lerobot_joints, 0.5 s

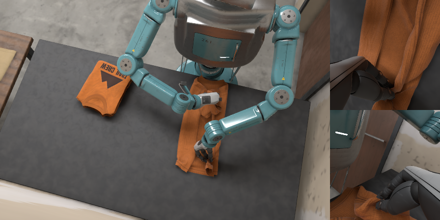R joints 58 26 -76 98 107 -58 -42, 307 41 65, -42 23 -88, -14 94 31, 0, tips 14 37 125, 21 49 125, 4 47 124. L joints 81 12 -93 69 62 -63 -47, 591 63 31, 48 46 -74, 7 83 56, 0, tips 15 -37 126, 21 -53 126, 5 -53 126. Torso joints 307. Base. Camera 876 -43 1528, -30 -8 -95, -21 98 -2
{"right_j1.pos": 57.9, "right_j2.pos": 25.9, "right_j3.pos": -75.6, "right_j4.pos": 98.4, "right_j5.pos": 107.3, "right_j6.pos": -57.9, "right_j7.pos": -42.2, "right_grip.pos": 0, "right_thumb_x.pos": 13.8, "right_thumb_y.pos": 36.7, "right_thumb_z.pos": 125.1, "right_index_x.pos": 21.5, "right_index_y.pos": 48.8, "right_index_z.pos": 125.2, "right_middle_x.pos": 3.7, "right_middle_y.pos": 46.5, "right_middle_z.pos": 124.4, "left_j1.pos": 80.9, "left_j2.pos": 11.6, "left_j3.pos": -92.6, "left_j4.pos": 68.8, "left_j5.pos": 62.3, "left_j6.pos": -62.6, "left_j7.pos": -46.7, "left_grip.pos": 0, "left_thumb_x.pos": 14.9, "left_thumb_y.pos": -37.2, "left_thumb_z.pos": 126.3, "left_index_x.pos": 21.3, "left_index_y.pos": -52.5, "left_index_z.pos": 126.3, "left_middle_x.pos": 4.6, "left_middle_y.pos": -52.6, "left_middle_z.pos": 126.2, "t1.pos": 307.4, "forward.pos": 0.0, "left.pos": 0.0, "turn_left.pos": 0.0}

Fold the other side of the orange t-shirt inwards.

{"right_j1.pos": 52.5, "right_j2.pos": 26.4, "right_j3.pos": -72.8, "right_j4.pos": 89.9, "right_j5.pos": 114.9, "right_j6.pos": -64.1, "right_j7.pos": -55.9, "right_grip.pos": 0, "right_thumb_x.pos": 17.0, "right_thumb_y.pos": 56.5, "right_thumb_z.pos": 118.3, "right_index_x.pos": 19.6, "right_index_y.pos": 35.8, "right_index_z.pos": 119.5, "right_middle_x.pos": 4.2, "right_middle_y.pos": 43.4, "right_middle_z.pos": 122.8, "left_j1.pos": 80.9, "left_j2.pos": 11.6, "left_j3.pos": -92.6, "left_j4.pos": 68.7, "left_j5.pos": 62.3, "left_j6.pos": -62.6, "left_j7.pos": -46.8, "left_grip.pos": 0, "left_thumb_x.pos": 16.7, "left_thumb_y.pos": -60.6, "left_thumb_z.pos": 118.3, "left_index_x.pos": 19.6, "left_index_y.pos": -38.3, "left_index_z.pos": 120.9, "left_middle_x.pos": 4.8, "left_middle_y.pos": -45.9, "left_middle_z.pos": 123.0, "t1.pos": 307.4, "forward.pos": -0.2, "left.pos": 0.0, "turn_left.pos": 0.0}
